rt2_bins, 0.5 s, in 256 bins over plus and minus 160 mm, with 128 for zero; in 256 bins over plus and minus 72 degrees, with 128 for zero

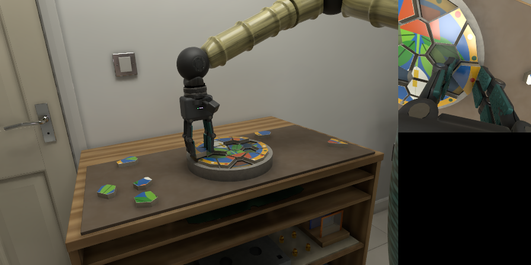R 657 54 80, -1 0 -100, 24 97 0, 43. Base. Camera 74 440 343, 79 -53 -30, -57 -82 -7

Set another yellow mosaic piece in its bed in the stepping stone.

0 128 128 116 128 128 127 175 128 128 128
